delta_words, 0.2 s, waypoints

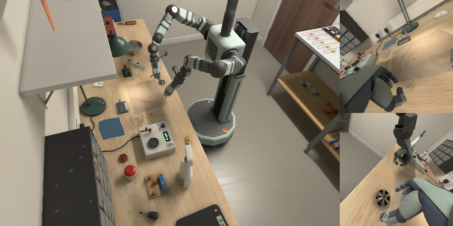R -52 1070 1154, 14 99 1, 6 0 -100, 40, tips 12 3 104, 12 75 106, 5 36 62, -8 34 55. L 7 1075 1011, -19 97 18, 66 -1 75, 6, tips 14 -26 90, 15 -53 91, 5 -37 62, -9 -34 55. Base. Camera 1115, 2 79 62, 100 -2 0

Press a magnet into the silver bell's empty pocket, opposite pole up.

R left 5 up 1 away 1 cw 15 tipright 2 close 1t500500500i500499500m500500500r500500499 L right 0 open 1t500500500i500500500m500500500r500500500
